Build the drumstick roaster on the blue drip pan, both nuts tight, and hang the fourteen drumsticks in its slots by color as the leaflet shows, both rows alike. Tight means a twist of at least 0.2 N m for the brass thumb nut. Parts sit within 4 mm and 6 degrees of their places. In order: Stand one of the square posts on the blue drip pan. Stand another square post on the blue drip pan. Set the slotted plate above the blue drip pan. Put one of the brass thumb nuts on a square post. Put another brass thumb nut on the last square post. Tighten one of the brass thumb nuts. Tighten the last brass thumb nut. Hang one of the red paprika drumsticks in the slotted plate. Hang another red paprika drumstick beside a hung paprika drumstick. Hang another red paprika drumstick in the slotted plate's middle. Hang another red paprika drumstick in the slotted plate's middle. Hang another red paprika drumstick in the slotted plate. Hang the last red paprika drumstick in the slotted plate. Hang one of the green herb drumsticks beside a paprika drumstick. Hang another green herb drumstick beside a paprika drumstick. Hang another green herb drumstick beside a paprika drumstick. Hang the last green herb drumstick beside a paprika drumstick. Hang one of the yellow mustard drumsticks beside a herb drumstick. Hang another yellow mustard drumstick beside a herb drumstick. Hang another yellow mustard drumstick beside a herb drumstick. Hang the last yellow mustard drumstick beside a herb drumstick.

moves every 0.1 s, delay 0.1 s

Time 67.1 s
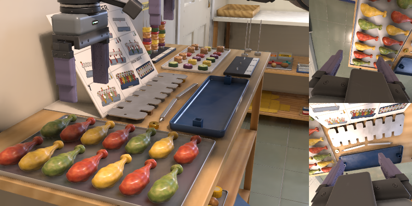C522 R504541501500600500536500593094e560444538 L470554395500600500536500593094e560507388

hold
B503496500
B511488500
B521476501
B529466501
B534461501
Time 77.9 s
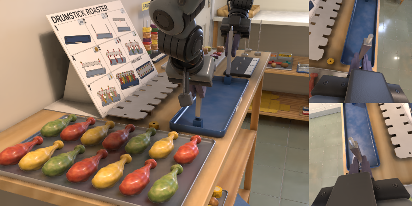C522 R561575546475571434406500535011e622466611 L525575452525571566594500465011e532469362

R501505500e496501499 L500505500
R500505501 L500505500
R500505500 L500505500
R500505500 L500505500
R500506500 L500505500
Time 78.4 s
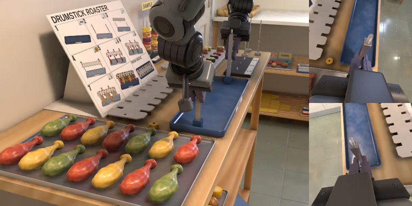C522 R561578546475571434406500535011e621467610 L525578452525571566594500465011e532470363

R500506500 L500505500
R500505500 L500505500
R500505500 L500505500
R500505500 L500506500
R500505500 L500506500
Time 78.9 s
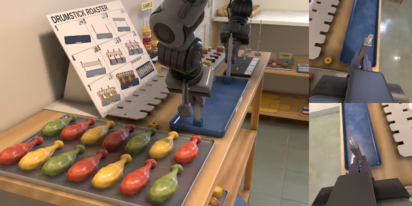C522 R561581546475571434406500535011e620469609 L525581452525571566594500465011e532472365

R500505500 L500505500
R500505500 L500505500
R500505501 L500505500
R500504501 L500503500
L500501500
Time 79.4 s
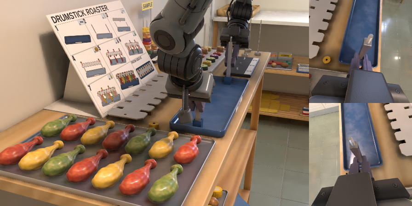C522 R561583546475570433406500535011e619471608 L525583452525571566594500465011e532474366

hold
hold
R500500500500500500500 L500500500
hold
hold
hold
R500500500500500500540 L500500500500500500540
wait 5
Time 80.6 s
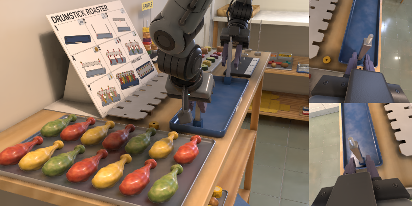C522 R561583546475570433406500535050e619471608 L525583452525571566594500465042e532474366

hold
hold
R500499501 L500499499
R501498503 L499497496
R503494507 L497493492
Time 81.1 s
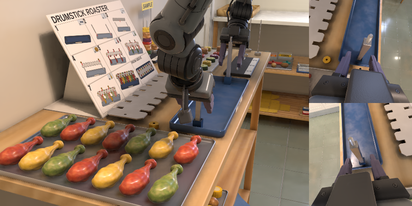C522 R561582547475570433406500535051e619470609 L525582451525571566594500465051e532473365

R504488512501500500500 L495487488500500501500
R503483516503498501500 L491484486499502503500
R499482517506494504500 L487482488498506507500
R491484516511488507500 L482483495497512512500
R482487513516482509500 L478487502494518518500
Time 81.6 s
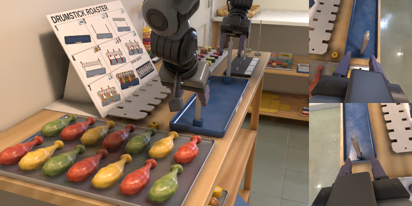C522 R561574555477576439404491525051e622462613 L519574446523575562589509455051e531465360

R475490511519477511500 L474491508493524521500
R472493508521473511500 L473493512491528522500
R470497505522470510500 L473496515490530522500
R468501502522469508500 L473500517490531521500
R466505499521468506500e450502488 L474505518489532519500
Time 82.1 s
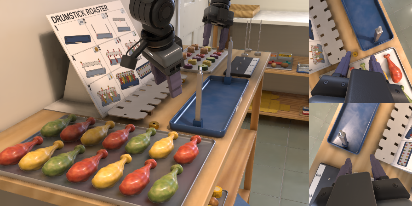C522 R543572559488593466413473459051e606461612 L503572453513593534538527412051e519465371

R466509496520467504500 L474509520488533517500
R466513494519467503500 L475513521487533514500e473505552
R469518492517468501500 L478518520487532512500e476505557
R473521492515472499500 L483522519488528509500
R480524493512479498500 L489524515490522506500
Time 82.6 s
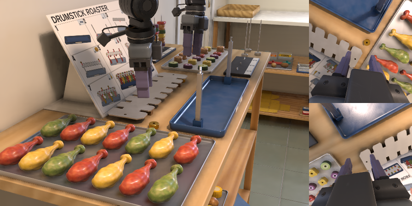C522 R526581555497600493453492412051e576464597 L491581464503600507477507403051e507468399

R489524494509485498500 L494523510492516504500
R495519495505491498500 L498519506495509503500
R498513497503496499500 L501513503498504502500
L501506501
R500501499 L500502500500501500500
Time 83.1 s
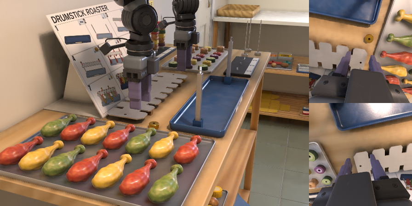C522 R524589553500600500464500407051e568469586 L490589467500600500464500407051e507472411

hold
hold
R500502500 L501502499
R500504500 L501504500
R500507500 L501507500
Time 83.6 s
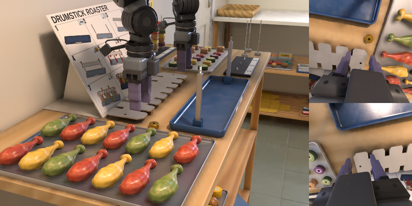C522 R523590553500600500464500407051e568469586 L490590467500600500463500407051e507473412

R500510500 L500509500
R500511500 L500510500
R500511500 L500510501
R500510500 L500509500
R500508500 L500508500
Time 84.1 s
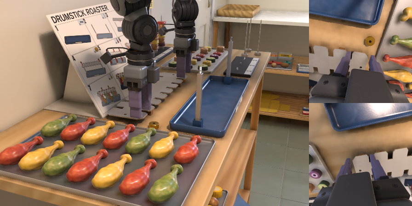C522 R523596554500600500464500407051e567473582 L490595467500600500464500407051e508475414

R500505500 L500505500
R500503500 L500503501
hold
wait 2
R500500500500500500460 L500500499500499500460
R500500500500500500460 L500500499500499500460
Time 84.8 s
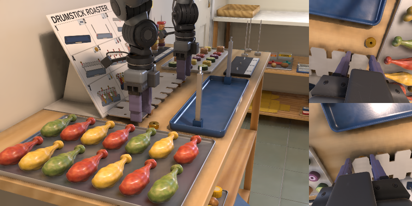C522 R523597553500600500464500407051e567474581 L490597467500600500464500407051e509476415

R500500500500500500460 L500500500500500500460
R500500500500500500460
R500500500500500500490
R500500500500500500490 L500500500500500500490
R500499500500500500490 L500498500500500500490
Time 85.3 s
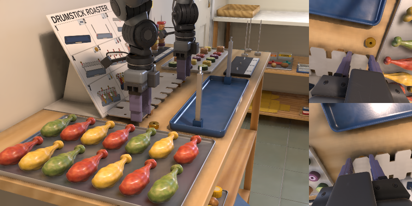C522 R523597554500600500464500407046e567474581 L490597467500600500464500407047e509476415

R500496500 L500496500500500500490
R501490500 L500490500
R502483500 L502483500
R507475499 L507474499
R512466498 L513467498
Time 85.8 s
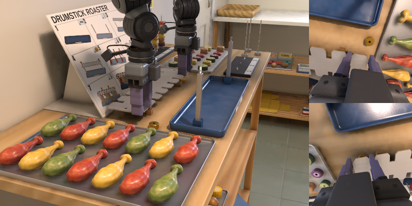C522 R526587553500600500464500407046e569470587 L493587466500600500464500407047e507473411

R517461496e509477525 L518461496
R521459495499499500500e511476525 L522459495
R524461494 L524461494
R526463493 L526464493
R526468492 L526468492
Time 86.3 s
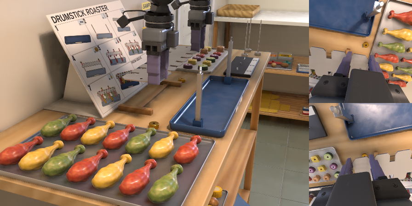C522 R539566550500600501464501407046e575458599 L505565463499600500465499406047e505464398

R523473493 L524474493
R518480495 L518481495
R511487496 L512487496
R506493498 L507492498
hold
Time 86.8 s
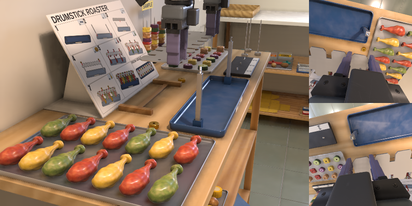C522 R546558548500600500464500407046e579454604 L513557461500600499465499406047e505461394

R501499500
L500500500
hold
R501500499 L502500499
R504500498 L505500498
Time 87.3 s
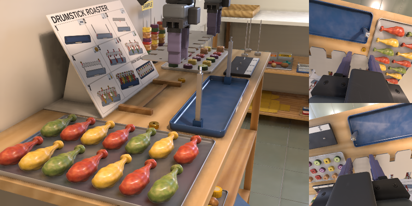C522 R546558548500600500464500407046e579454604 L513557461500600500465500406047e505461393

R510499496 L510499496
R515499494500499501500 L515499495e501499495
R520499492500499502500 L520500493501501501500e502500494
R524499490 L524499491
R527499489 L527499490
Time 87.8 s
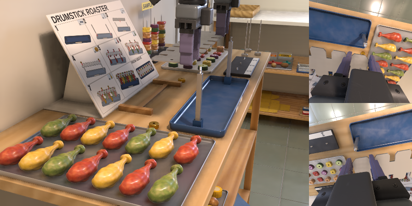C522 R556558544499600501464500407046e582456605 L523557457499600500465500406047e506461390

R527499490e506502502 L527499490501501500500
R525500490500499501500 L525500491
R520501492 L520501492501501500500
R515502494 L515502495
R509503497 L509503497
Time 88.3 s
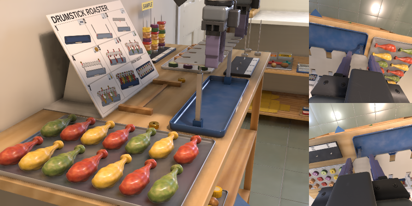C522 R569558539498600501464500407046e585458605 L535558452499600501465500406047e509464387

R504504498 L504503499
R501504499 L501504500
R500505500 L500506500501501501500
R500507500 L500506500
R500507500 L501506500
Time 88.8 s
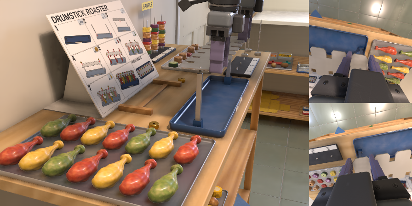C522 R569562539498600501464500407046e586460605 L536561452498600501464500407047e510466386

R500506501 L500506501500501500500
R500504500 L500505500
R499502499 L500503500
R499501500 L500501500
hold
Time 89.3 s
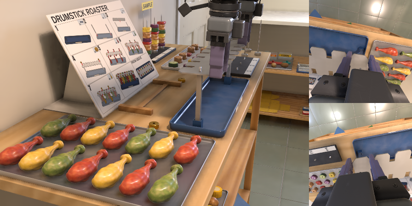C522 R569563539498600501465500406046e586461605 L536563452498600501464500407047e511467387

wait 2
R500501499500500500510 L500501500499500500510
R500501500500500500503 L500501500499500500503
R500499500 L500499500
R500495499 L500496500
R498490500 L499491500
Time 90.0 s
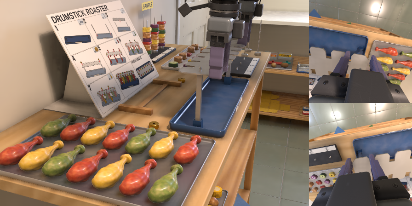C522 R569563539498600501465500406049e586461605 L536563452498600500464500407057e510467387

R495485502 L497486501501498500500
R487484504 L490484502500493500500
R476487508500500499500 L481486503500487499500
R463491512 L470491505500480499500
R453497514e485489496 L459496506500472499500
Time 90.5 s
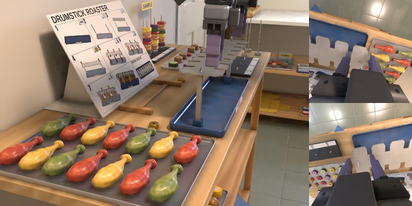C522 R561556542498600501465500406049e583456605 L530556453498600501479501402050e508462386

R447500517500500499500e481489493 L453500509500467499500
R444501518e481492491 L449502509500465500500
R445503517e481496489 L451504509500466500500
R448505516499500500500e479497486 L456508507500468499500
R454510514e480502484 L465516506500474500500
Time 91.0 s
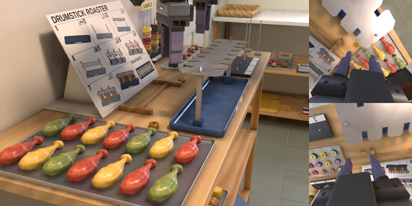C522 R528557552500600500465500406049e572452600 L501557458500600500547500412050e506461390

R465520512500500500500 L476525504500481500500
R482534506 L490536501500489500500
R494545501 L500545499500496500500
R503550499 L506547499500499501500e507518511
R507548498 L507542499
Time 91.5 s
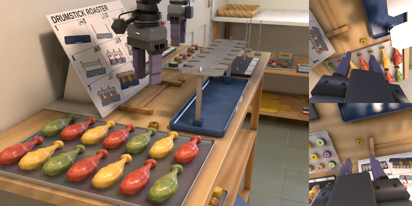C522 R518576555500600500465500406049e566462589 L496578459500600500564500423050e508470397

R506538498 L505532499
R505525498 L504522498
R503514499 L502512499
L500505500
hold
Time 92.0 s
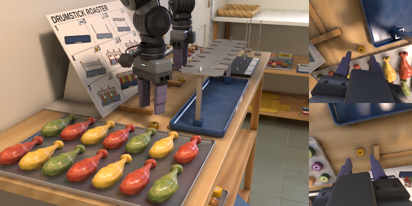C522 R520589554500600500465500406049e566469584 L497589458500600500563500423050e511475400

hold
hold
R500502500500500500487 L501501500500500500487
R500504500 L501503500
R501507499 L501507500
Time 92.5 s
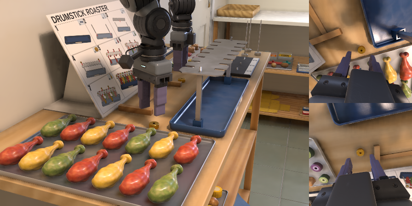C522 R520590554500600500465500406043e566470584 L497589458500600500563500423050e511475400

R501509499 L501509501
R502511500 L502511501
R502513500 L502513501
R502513499 L502513500
R501511498 L502511499
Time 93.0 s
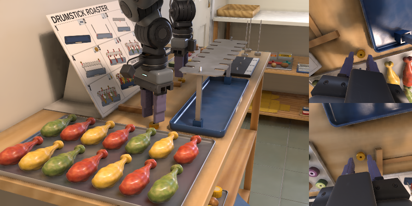C522 R521596553500600500465500406036e566473580 L498596458500600500563500423037e512478403

R501510499 L501510500
R501508500 L501508500
R501506500 L500505500
R500504500 L500504499
hold
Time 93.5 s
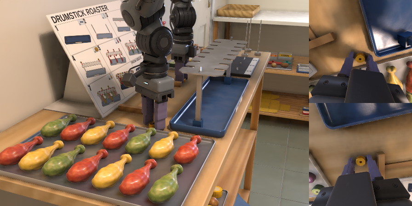C522 R521600553500600500465500406036e566476578 L499600458500600500563500423037e514480404

hold
hold
R500500500500500500463 L500499500500500500463
hold
L499500500
hold
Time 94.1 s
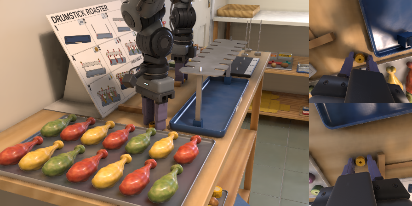C522 R521600553500600500465500406036e566476578 L499600458500600500563500423037e514480404

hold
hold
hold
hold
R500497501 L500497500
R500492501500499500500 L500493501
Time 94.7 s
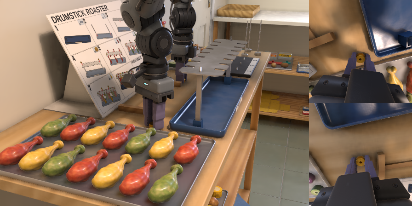C522 R522599553500600500465500406024e566475578 L499599458500600500563500422024e513480404

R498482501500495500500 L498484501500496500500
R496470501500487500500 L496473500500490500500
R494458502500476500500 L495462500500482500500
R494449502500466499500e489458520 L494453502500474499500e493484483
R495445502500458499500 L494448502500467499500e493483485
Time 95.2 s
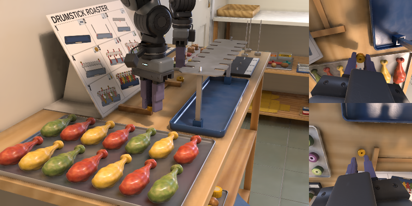C522 R520581554499600500500500400007e564461588 L497582459500600501582501442024e511474396

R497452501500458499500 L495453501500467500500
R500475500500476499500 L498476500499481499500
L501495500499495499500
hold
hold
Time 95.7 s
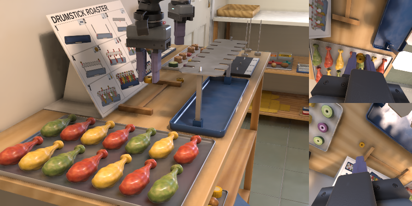C522 R519568554500600500538500407000e562450591 L496570459500600500595500469024e510470393

R500500500
R500503500500503500537 L500500500
R500508500500508500500
R500517499500517500500
R500526499500527500500
R500532499500533500500
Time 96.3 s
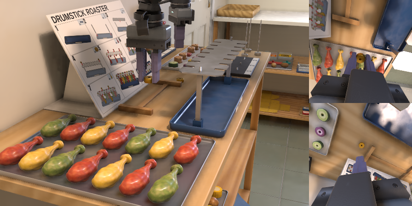C522 R519575554500600500512500401013e563457589 L495570459500600500595500469024e510470393

R500534498500535501500
R500529498500530501500
R500520500500521500500
R499510500500511500500
R500503500500504500500
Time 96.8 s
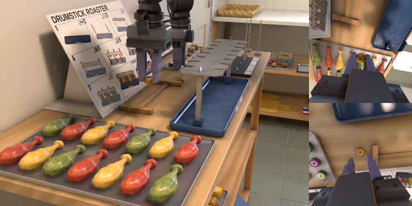C522 R519588554500600500465500406037e565469583 L495570459500600500595500469024e510470393

hold
R500500500
hold
R500501500
R500502500
R501505500
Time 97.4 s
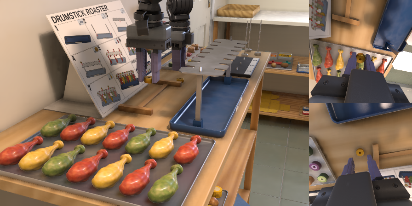C522 R519589554500600500465500406037e565469583 L496570459500600500595500469024e510470393

R501508499
R501511499
R502512500
R502513500
R502513500
